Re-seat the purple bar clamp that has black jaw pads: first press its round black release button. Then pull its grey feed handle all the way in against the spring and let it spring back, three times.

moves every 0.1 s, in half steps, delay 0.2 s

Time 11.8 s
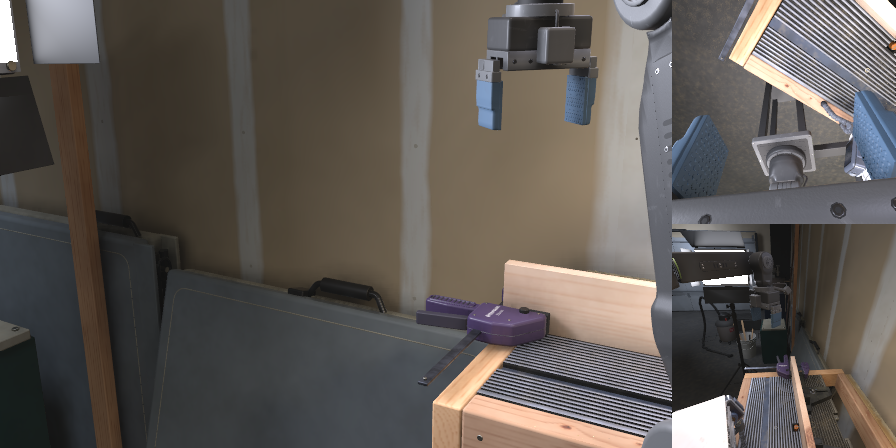C516 R553530448500600500598500522094

hold
R502518506500492500500
R503544515500480500500
R504570522500466500500
R504588526500456500500
R506600525500454500500
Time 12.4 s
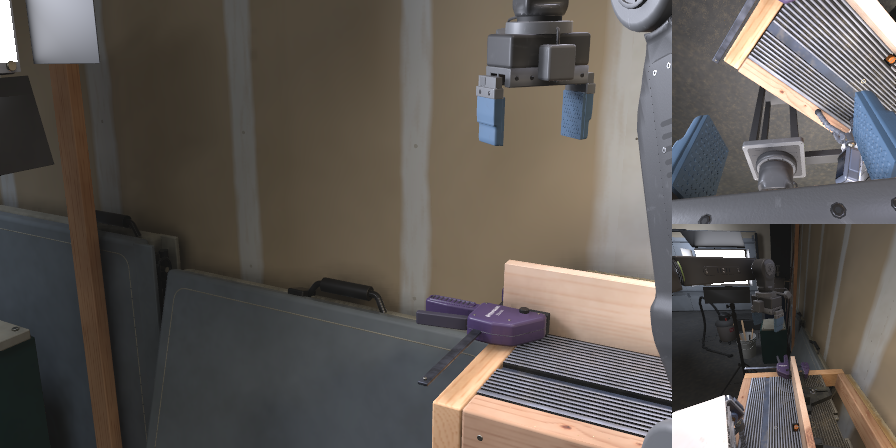C516 R554537451500600500595500532094

R505604521500452500500
R502602516500452500500
R501602512500452500500
R502594506500456500500
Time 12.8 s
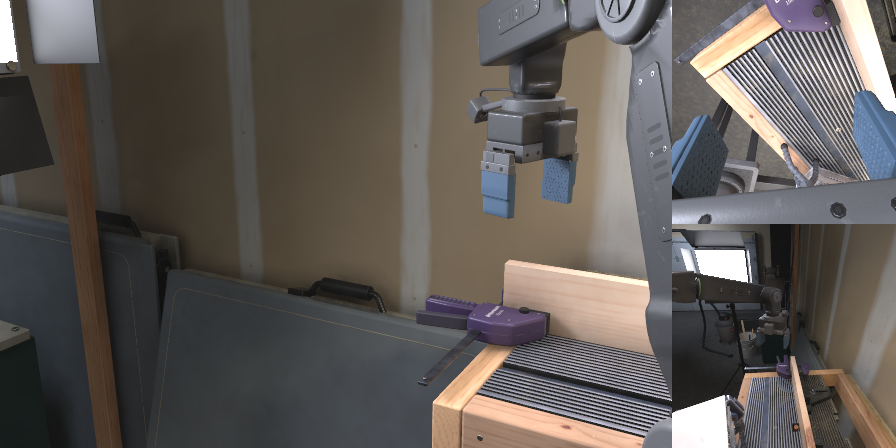C516 R555558456500600500578500563094

R502580503502464499500
R501552502502476499500
R500522500
hold
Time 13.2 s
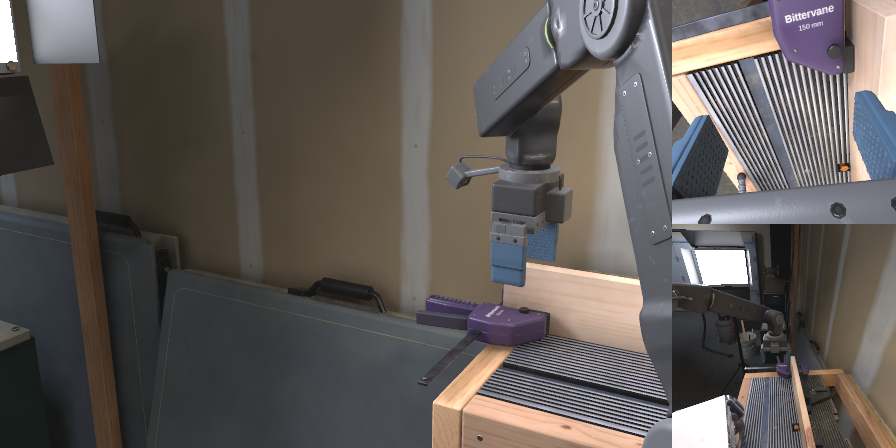C516 R555577457500600500555500583094

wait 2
R498504501
R489530505
R483560510
R484566509
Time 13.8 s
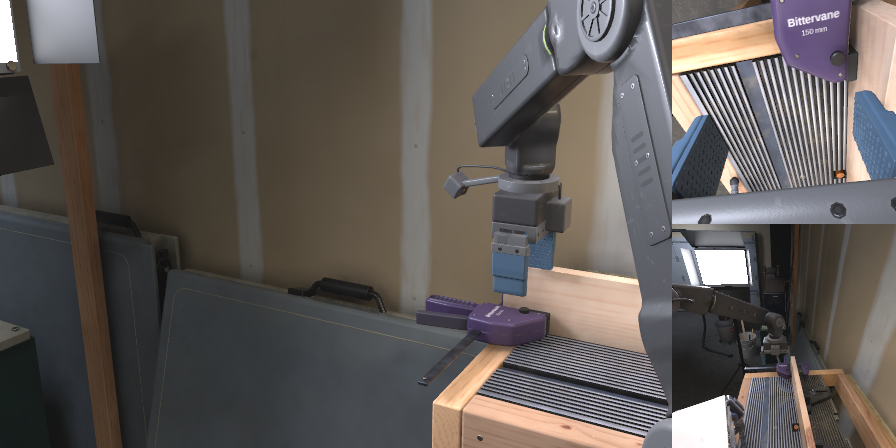C516 R555579457501600500554500584094

R491556504
R497540502
R498528501
R500520500
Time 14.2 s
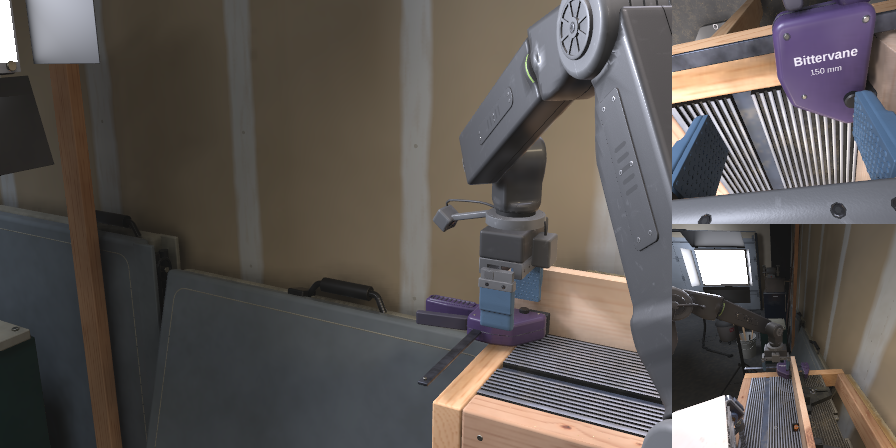C516 R552591459501600500554500584094

R500518500
R503510498
R503502498
R503498498
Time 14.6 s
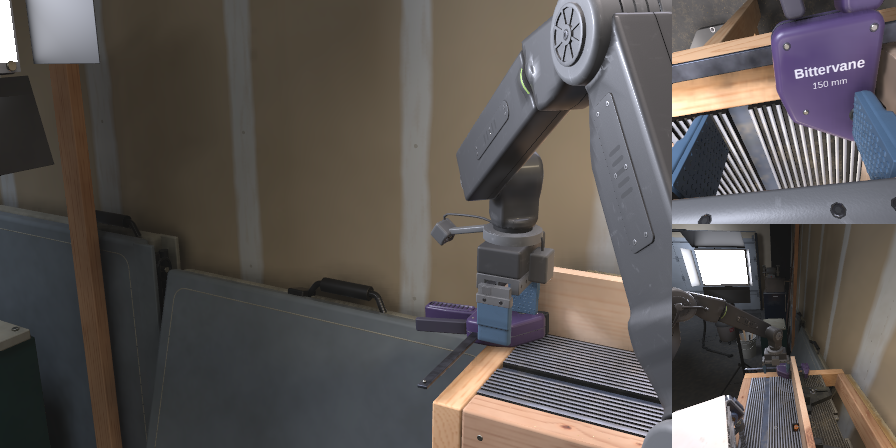C516 R551595459501600501554498584094

R503496498497502502500
R502496499
R502496499
R502496499
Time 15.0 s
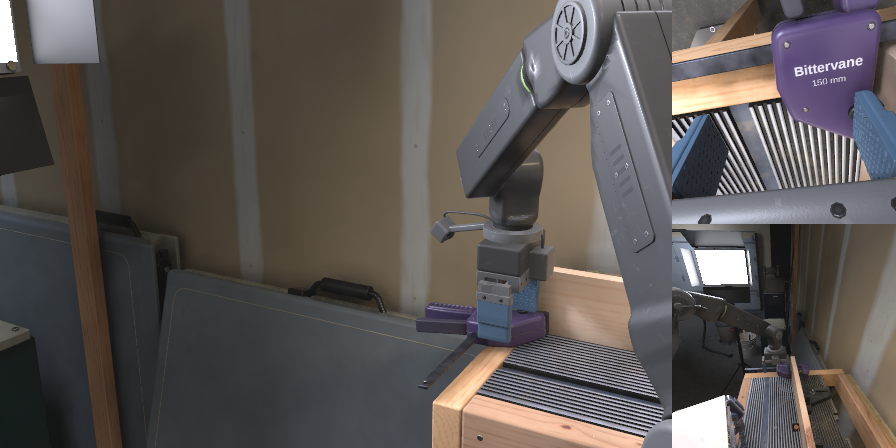C516 R551594459501600501554499584094

hold
hold
hold
R489490508
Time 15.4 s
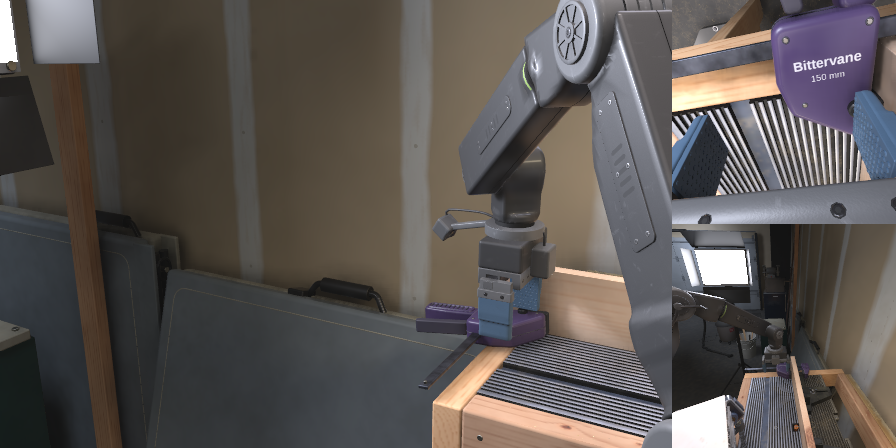C516 R552593459500600500554500584094

R473480517
R447482536
R427492553
R427508566
R438522575
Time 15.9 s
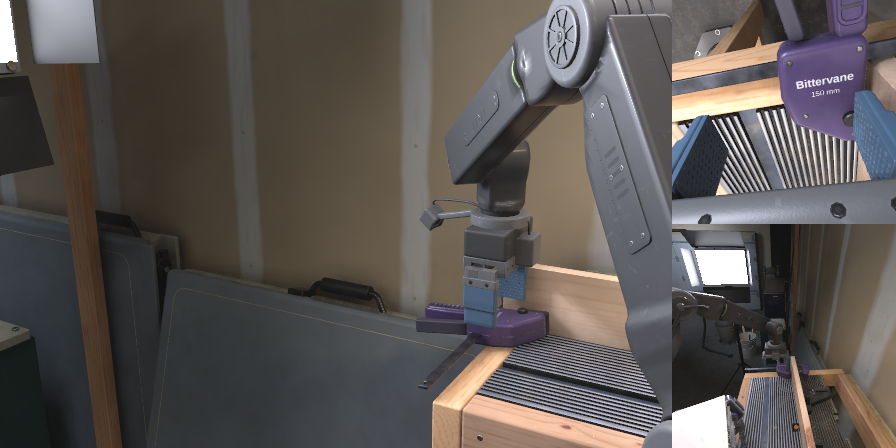C516 R546590463500600500554500584094

R457538573
R476550562
R492558543
R502554526
